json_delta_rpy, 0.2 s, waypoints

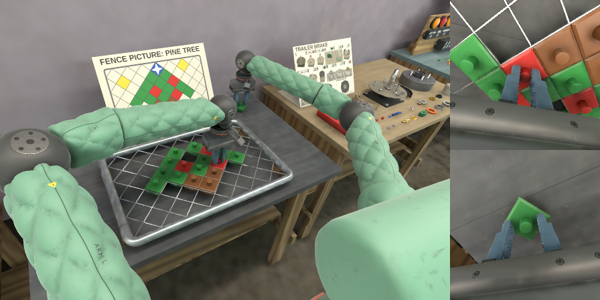R 893 -608 37, 0 0 -100, 39 92 0, 36. L 643 -246 61, 0 0 -100, 21 98 0, 16. Base. Camera 143 245 710, 53 -55 -65, -67 -73 7

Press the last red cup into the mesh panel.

{"right": {"position": {"x": -0.8, "y": 0.4, "z": 1.7}, "rotation": {"roll": 0.0, "pitch": -0.1, "yaw": 0.0}}, "left": {"position": {"x": -0.3, "y": 0.4, "z": 3.1}, "grip": 0.00}}
